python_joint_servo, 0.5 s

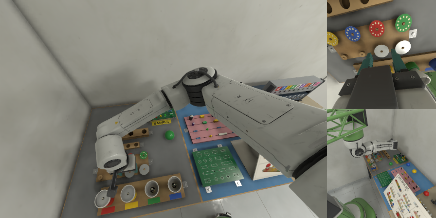R joints 21 75 -112 96 -108 71 -75, 693 214 47, 0 0 -100, -41 -91 0, 55. Torso joints 540. Base. Camera 506 152 616, 53 -35 -77, -55 -83 0
arm.servo_j([0.367, 1.303, -1.946, 1.673, -1.890, 1.238, -1.304])
arm.gripper.move(0.055)
torso.move(0.540)
base.move(0.000, 0.000, 0.000)

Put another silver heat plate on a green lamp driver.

arm.servo_j([0.355, 1.276, -1.969, 1.636, -1.915, 1.211, -1.315])
